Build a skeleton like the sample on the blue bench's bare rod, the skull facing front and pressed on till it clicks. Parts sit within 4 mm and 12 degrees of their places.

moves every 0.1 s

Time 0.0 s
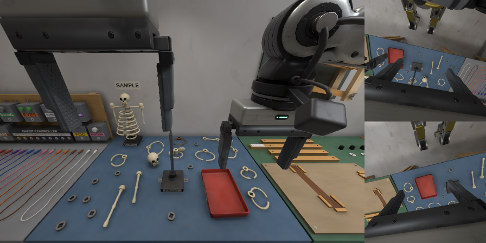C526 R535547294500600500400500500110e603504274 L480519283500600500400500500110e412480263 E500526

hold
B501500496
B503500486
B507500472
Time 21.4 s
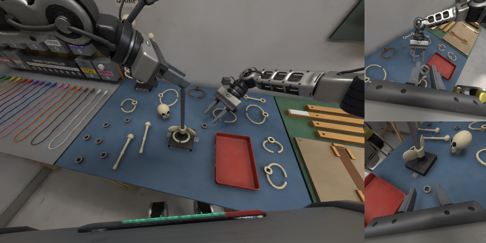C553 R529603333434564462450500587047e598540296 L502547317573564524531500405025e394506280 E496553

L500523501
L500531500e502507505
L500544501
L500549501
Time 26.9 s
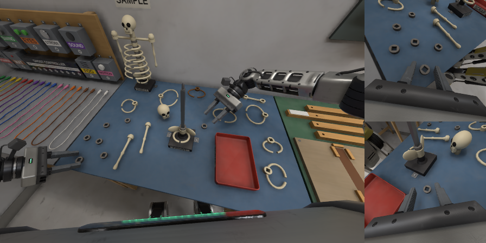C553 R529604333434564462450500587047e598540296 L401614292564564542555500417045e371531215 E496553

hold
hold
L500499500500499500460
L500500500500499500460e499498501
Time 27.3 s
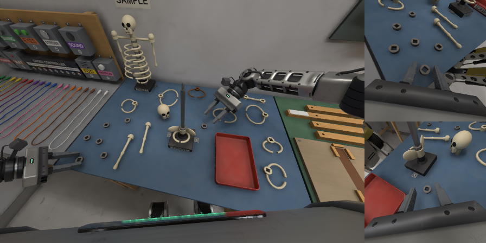C553 R529604333434564462450500587047e598540296 L401615292564564543556500417039e371531215 E496553

L500501500500500500461e499497503
Le499498504
hold
hold
hold
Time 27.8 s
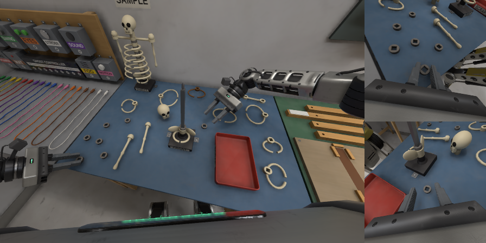C553 R529604333434564462450500587047e598540296 L401615292564564543556500417025e370530216 E496553

L501491500
L503480501
L514469503500501500500
L526464506500503500500
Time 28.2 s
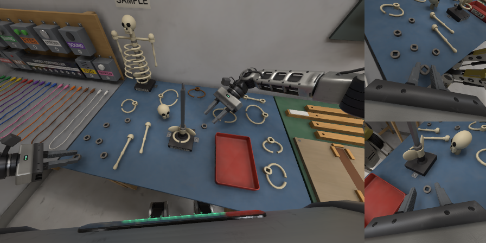C553 R529604333434564462450500587047e598540296 L404607293564564542555500417025e371528212 E496553

L536463510500504500500
L541466511500504499500
L544467511500503499500
L544468511500503500500
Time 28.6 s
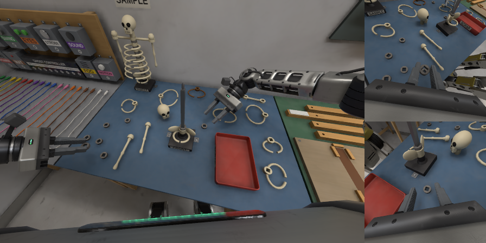C553 R529604333434564462450500587047e598540296 L420592297566564539551500414025e372526211 E496553

L544468511500504500500
L544468511500504499500
L544468511500504499500
L544468511500504499500
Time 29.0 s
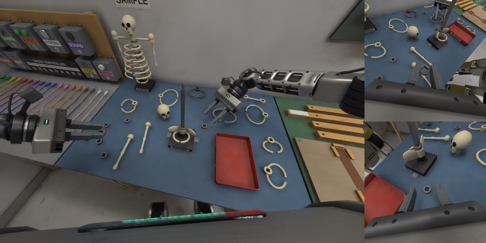C553 R529604333434564462450500587047e598540296 L439579301568565535545500411025e370527220 E496553

L544468511500503499500
L543468511500503500500
L543468511500503500500
L544468511500504499500e505499551
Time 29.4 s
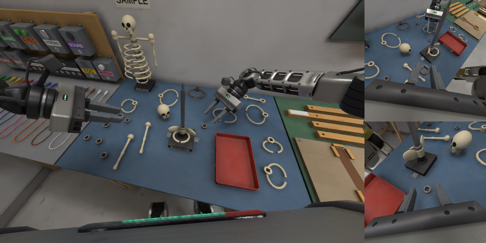C553 R529604333434564462450500587047e598540296 L458565306570565531540500409025e370529237 E496553

L544468511500504499500e509494553
L543468512500503500500e515490553
L544469511500503500500e518487552
L544469511500504499500
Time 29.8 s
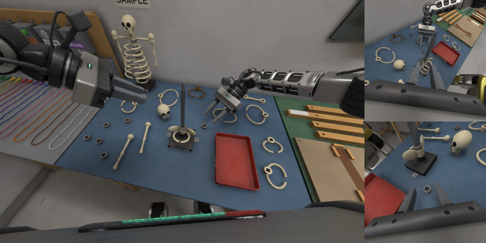C553 R529604333434564462450500587047e598540296 L475553310571565528536501407025e376525260 E496553

L546473512500504499500
L546479512500503500500
L541489510
L532498508
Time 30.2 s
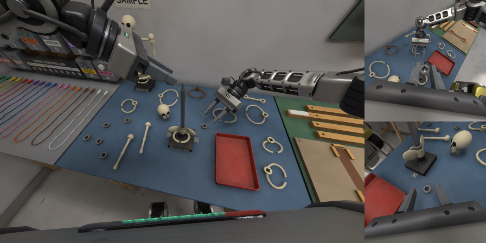C553 R529604333434564462450500587047e598540296 L496542315572565524531500405025e389519279 E496553

L520503505500500499500e514495514
L510503503
L504502501
hold
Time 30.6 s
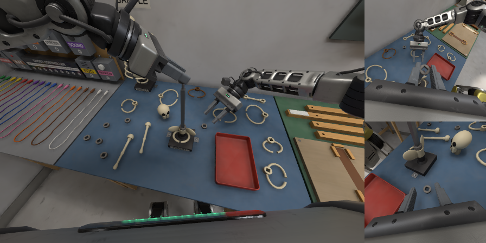C553 R529604333434564462450500587047e598540296 L502543317573564524531500405025e393518284 E496553

L500500500
hold
L499501500
L499507500
L499514500
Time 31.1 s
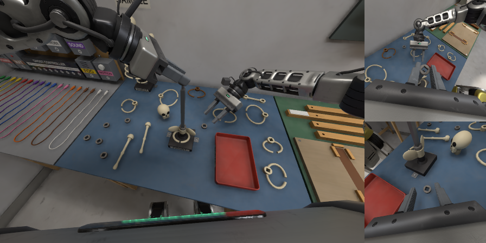C553 R529604333434564462450500587047e598540296 L502545317573564524531500405025e393518284 E496553

L499518500
R500501500 L500521500
R498503499 L500528500
R496507498 L500537500
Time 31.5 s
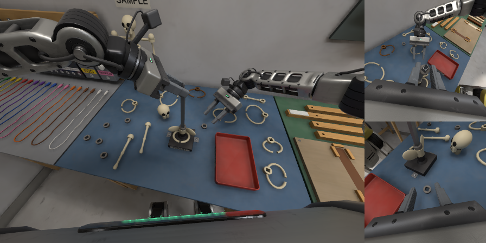C553 R528605332434564462450500587047e598540296 L502556317573564524531500405025e393523284 E496553

R494511497 L500545500
R493514496 L500550500e500523500
R493516496 L500553500500499500500e501524500
R494516497 L500553500e503526500
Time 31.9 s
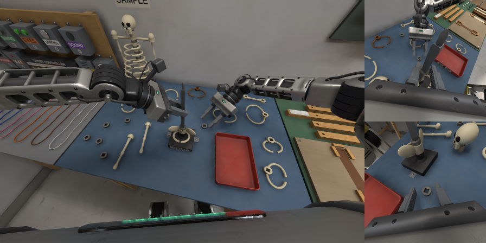C553 R525611331434564462450500587047e596543296 L502577317573564524532500405025e393533284 E496553

R495513498 L500547500
R497510498 L500540500
R498507498 L499528500
R499504499 L499516500
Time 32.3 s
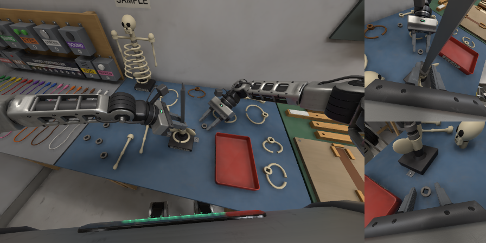C553 R524614330434564462450500587047e595546297 L502592317573564524532500405025e394543283 E496553

L500506500
R500501500 L500502500
hold
R500500500500500500460 L500501500500500500520
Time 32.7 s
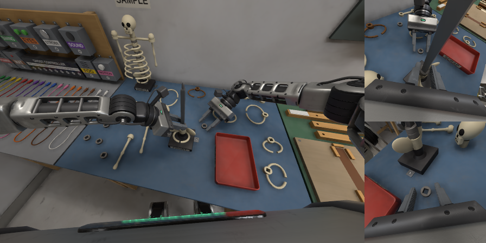C553 R524615330434564462450500587042e595546297 L502593317573564524532500405025e394544283 E496553

R500500500500500500460
R500500500500500500474
hold
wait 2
R500490500 L492494498
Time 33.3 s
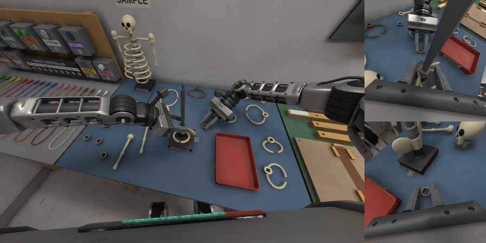C553 R524615330434564462450500587025e595546297 L502594317573564524532500405045e394544283 E496553

R499478500 L484488495
R496463498500501500500 L478484494
R492452496500502500500 L476485496500499500500e483482484
R489446494500504500500 L477487511500495500500
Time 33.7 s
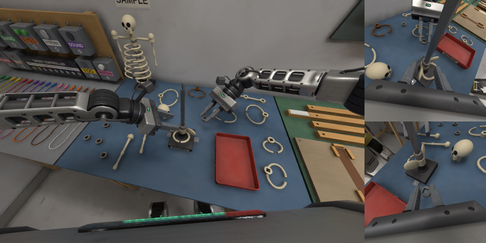C553 R522598329433565464452500588025e599539295 L492587316572564526533500406045e387538277 E496553

R487446493500505501500e513473493 L479490528500491500500
R487446493500505501500e510472495 L481495543500487500500
R487446493500504500500 L482499551500484500500
R486447493499504500500 L481504553499483500500
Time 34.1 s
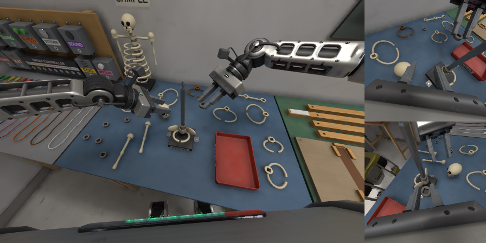C553 R516574326430565469459500591025e604527292 L484584334566564539552500414045e386536276 E496553

R486445493499505501500 L481506554500483500500e510502511
R486447493500505500500 L481513553500484500500
R485447493500505500500 L482517552500484500500
R482451490500504500500 L482521550500484501500
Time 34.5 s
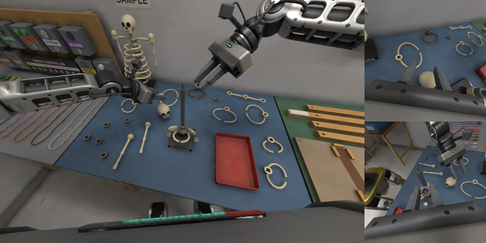C553 R511554323428565474465500594025e605517291 L477590354556564552568499427045e391539281 E496553

R479457488500504501500 L482523548501484501500
R476474486e493483502 L483525545501486500500
R477491487 L485524542500489500500
R483501491500501500500 L488518532500493500500
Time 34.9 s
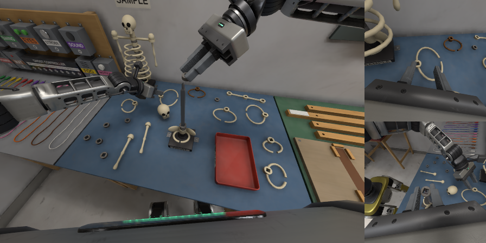C553 R501542318427564476469500595025e602511292 L470600374545564562581500442045e400545287 E496553

R491503495 L492513521e513502509
R496501497 L496508511501499500500
R499501499 L499503506
L500502502
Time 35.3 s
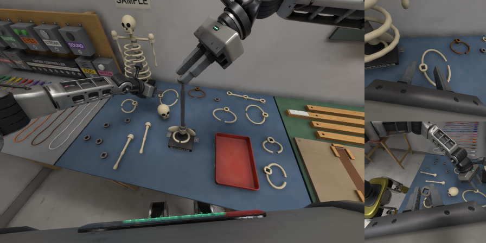C553 R498543316427564477469500595025e601510292 L468604380543564564583500444045e403546290 E496553

hold
hold
R500508500
R500516500
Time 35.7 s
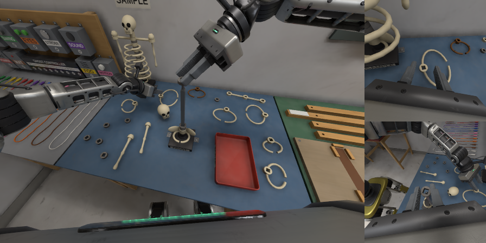C553 R499546316427564477469500595025e601511292 L468603380543564564583500444045e403546290 E496553

R500520500
R500521501
R501527500 L500503502
R500535500 L502507504
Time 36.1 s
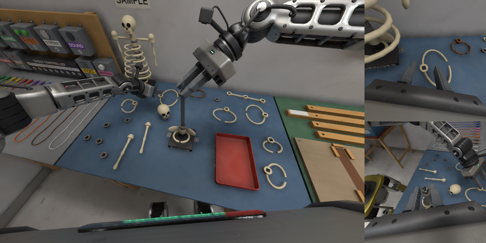C553 R499556316427564477469500595025e601515293 L468604381543564564583500444045e404546290 E496553

R500543500 L504512506500499500500
R500548500e498518504 L505515507
R500550500500500500500 L504515508500499500500
R500549500 L504515507
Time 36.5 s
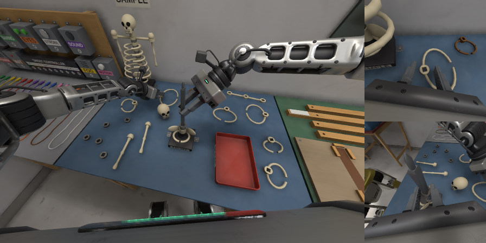C553 R499573316427564477469500595025e601523295 L469609383542564564584500445045e408549292 E496553

R500544500 L503513505
R500536500 L502511503
R500524500 L501507502
R500514500 L501504501
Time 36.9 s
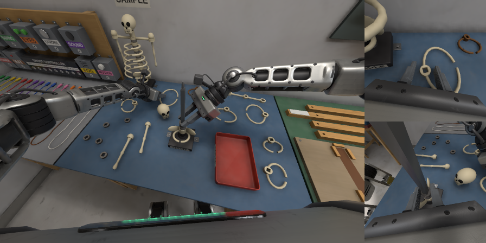C553 R499590316427564477469500595025e599531296 L470614385542564564584500445045e412552293 E496553

R500506500
hold
hold
R500500500500500500520 L500500500500500500460
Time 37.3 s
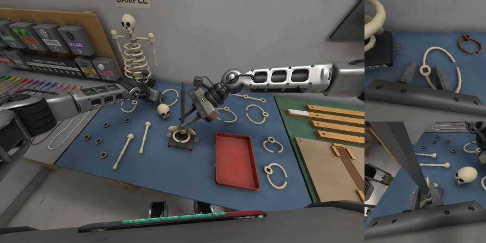C553 R499591316427564477469500595028e599532296 L471614385542564564584500445045e412552293 E496553

L500501500500500500460
L500501500500500500460
L500501500499500500490
L500501500499500501490
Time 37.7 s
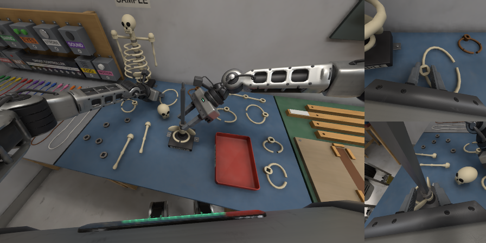C553 R499591316427564477469500595045e599532296 L471614385542564564584499445026e412552293 E496553

L500501500500500501490
hold
hold
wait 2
R508494503 L500490500
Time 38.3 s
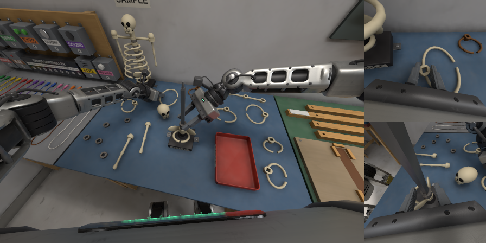C553 R499591316427564477469500595045e599532296 L471614385542564564584500445025e412552293 E496553

R517488506 L500478498500501500500
R525484508500501500500e517490487 L501464492500507500500
R529485509500503500500e518489485 L502459484500513500500
R532492510500508500500 L503460480500517500500
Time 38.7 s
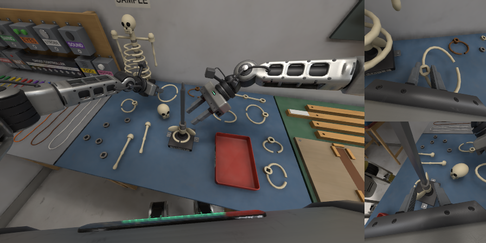C553 R508585319426564478471500596045e605529291 L471602381547564560578500438025e406545291 E496553

R534500510500514500500 L504464477500519500500
R536505510500518500500 L504465476500520500500
R535506510500519500500 L503465475500520499500
R535507511499519500500 L503465475500520499500
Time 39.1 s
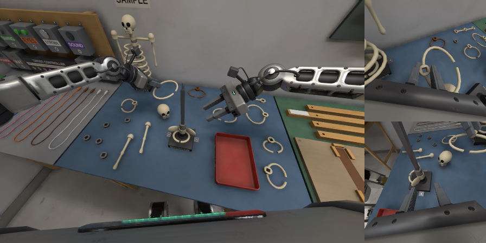C553 R523586324423564497495499600045e616529279 L472587371562564544558500418025e398542287 E496553

R535508511499519500500 L503466476500520500500
R536508510500519500500 L503465476500520500500
R537508510500519500500 L503466475500520500500
R537507510500519500500 L502466475499520500500
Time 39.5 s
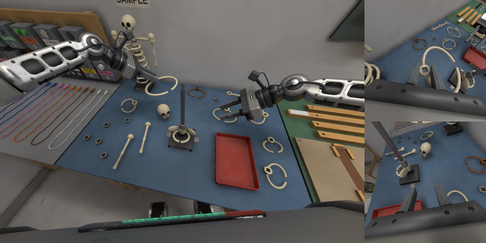C553 R537589327425564515520500598045e623530266 L473574362572564527535501406025e396538286 E496553

R537507511500520499500 L501466476499519500500
R536507511500520499500 L501467476500519500500
R536507510500519500500 L501467475500519500500
R537508510500519500500 L501467475500520500500
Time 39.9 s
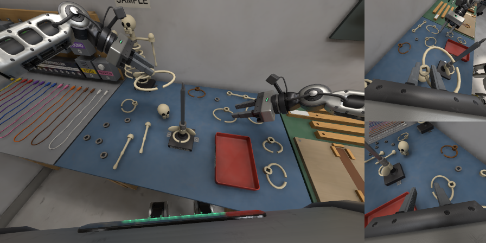C553 R554592332434564539550500586045e627530255 L474557350576565503503500400025e396534287 E496553

R539508510500519500500 L502467475500520500500e506484506
R538507510500519500500 L507470473499519500500
R538507509500519500500 L514475470499519500500
R538508509500520500500 L525482466500519500500
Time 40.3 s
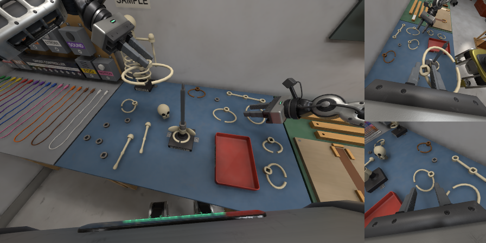C553 R569595336445564554570500571045e629530247 L475546340575565483478500402025e399528290 E496553

R539508509500520500500 L534488464500519500500
R539507509500519499500 L540496463499517500500
R540507509500519499500 L542501465499514500500
R541508509500519500500 L537503471500511499500
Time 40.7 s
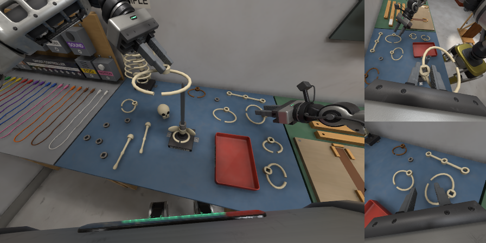C553 R587599340465564568589500545045e629530243 L493542323567565463451500413025e407528295 E496553

R542510509500518500500 L529503478500509499500
R535510507500512500500 L519503486500505500500
R525509505500507500500 L510502493500502500500
R515506503 L503500498500501500500
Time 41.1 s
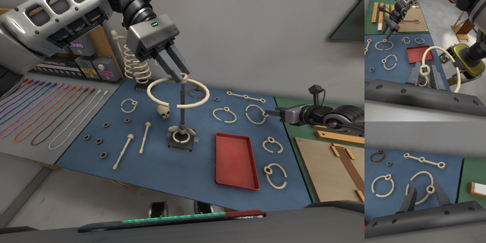C553 R602603343479564574596500528045e629530243 L501543316563564457444500417025e412528297 E496553

R507503501
R503500501 L500500500
hold
hold
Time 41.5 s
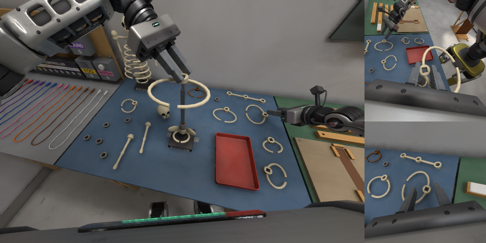C553 R604604344479564574596500527045e629530243 L502543315563564457443500418025e412528297 E496553

hold
L501506500
L501513499
L501518499
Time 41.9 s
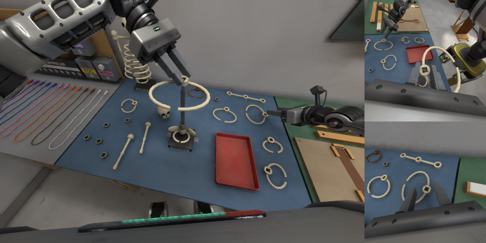C553 R604603344479564574596500527045e629530243 L502545315563564457443500418025e412530297 E496553

L500520500
L500525500
L500531500
L500539500
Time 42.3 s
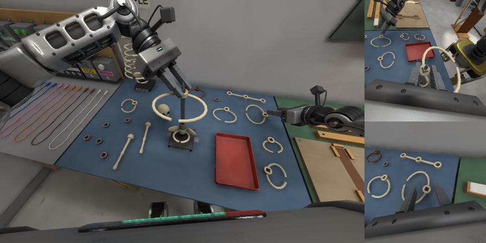C553 R604603344479564574596500527045e629530243 L502556315563564456443500418025e411536296 E496553

L500546500
L500549500
L500549500
L500543500
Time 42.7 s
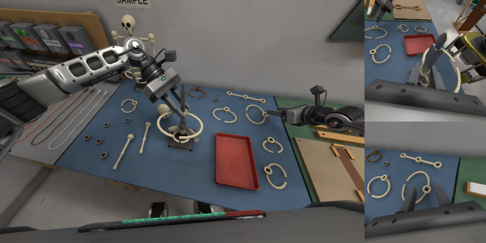C553 R604603344479564574596500527045e629530243 L502574315563564456443500418025e411546294 E496553

L500535500e502513497
L500523500e501507498
L500514500500500500520e501504499
L500506500
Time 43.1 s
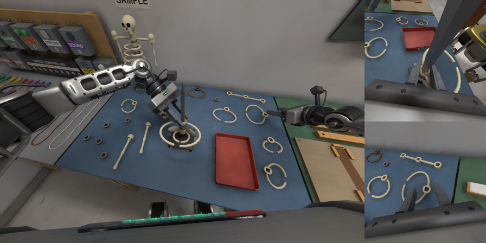C553 R604604344479564574596500527045e629530243 L502587315563564456443500418025e412550293 E496553

hold
L500500500
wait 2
L494495504
L487489509
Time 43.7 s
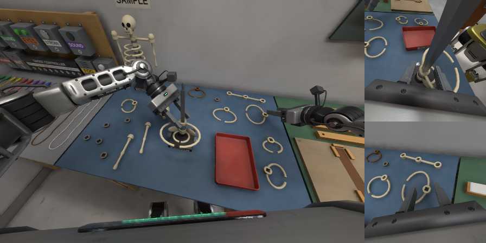C553 R604604344479564574596500527045e629530243 L502588315563564456443500418045e411550293 E496553

L480485514
L476486515500499500500
L469493515500496500500
L461503515500493500500
